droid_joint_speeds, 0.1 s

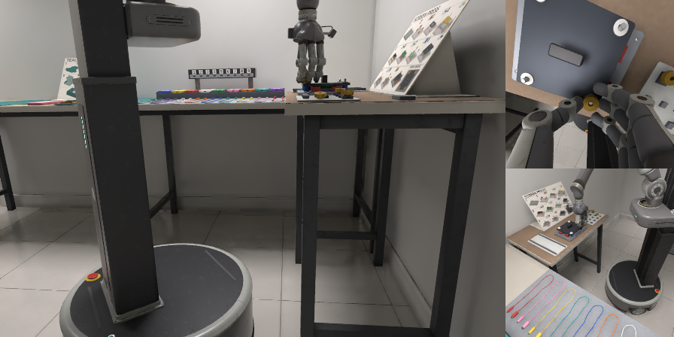R joints 1 33 -12 116 3 37 79, 529 -92 913, 0 0 -100, -35 -94 0, 24, tips 0 -23 175, 30 15 176, 0 25 178, -30 14 176. Torso joints 815. Base. Camera -254 -997 909, 51 82 -26, 85 -53 -2

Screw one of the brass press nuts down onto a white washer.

[-0.42, 0.09, -0.53, -0.02, 0.59, 0.13, 1.56, 0.94, 0.000, 0.000, 0.000, 0.000, 0.000, 0.000, 0.000, 0.000, 0.000, 0.000, 0.000, 0.000, 0.000, 0.000, 0.000, 0.00]
